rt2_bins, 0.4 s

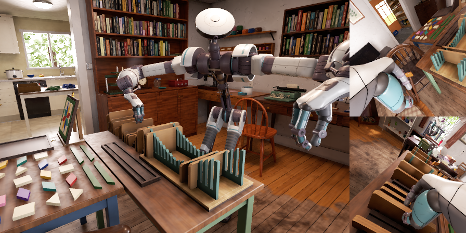R 558 -305 131, 0 -1 -100, 30 95 -1, 18, tips 19 40 153, 30 79 155, 6 79 154. L 805 616 280, 0 0 -100, -76 65 0, 17, tips 19 -40 153, 30 -78 155, 6 -78 155. Base. Camera 1430 637 487, -77 -58 -26, -59 80 -1

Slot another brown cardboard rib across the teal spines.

0 128 128 126 128 128 128 242 128 134 128 128 123 128 128 123 128 128 128 128 128 128 128 218 128 128 128 128 128 128 128 128 128 128 128 128
